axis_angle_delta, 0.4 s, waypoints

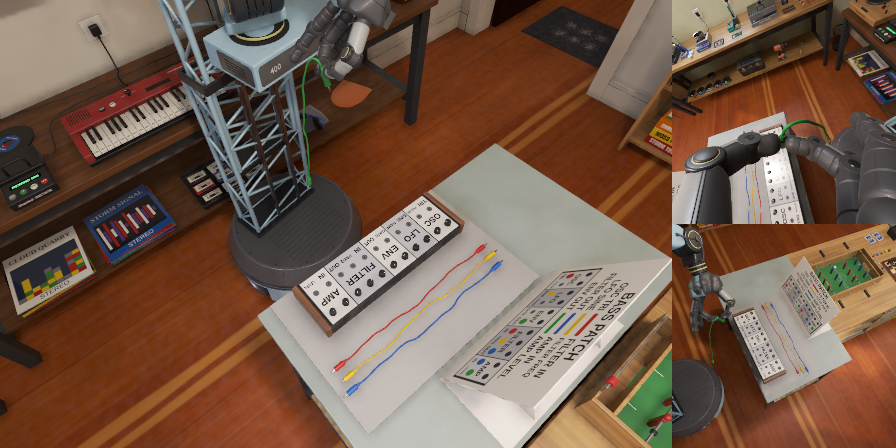R 453 -151 1314, -9 -71 -70, -87 40 -30, 4, tips 0 -16 159, 30 95 176, 0 11 161, -30 95 176. Base. Camera 941 -616 1787, -42 39 -82, 74 67 -6

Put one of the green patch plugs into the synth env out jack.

position: 2.2 0.7 -15.9; rotation: -0.05 0.55 0.83 28.2; gripper: 0.0; thumb: 0.0 1.8 -1.2; index: 0.0 0.0 0.0; middle: 0.0 -2.8 -2.1; ring: 0.0 0.0 0.0
base: 0.0 0.0 0.0
